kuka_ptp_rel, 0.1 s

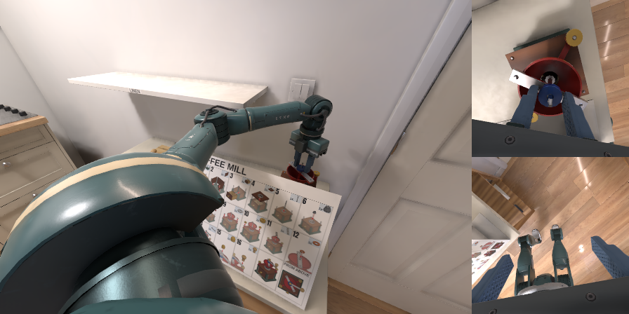R joints 137 36 -105 99 -51 98 -119, 391 -143 418, 0 0 -100, 0 -100 0, 110. L joints 82 52 -75 79 -97 97 26, 534 353 187, 1 -1 -100, 1 -100 1, 35. Torso joints 408. Base. Head 57 34. Camera 77 74 554, 45 69 -56, 84 -54 0

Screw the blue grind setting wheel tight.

L: PTP_REL {A1 -0.52, A2 0.32, A3 0.80, A4 0.46, A5 -0.04, A6 -0.14, A7 13.04}
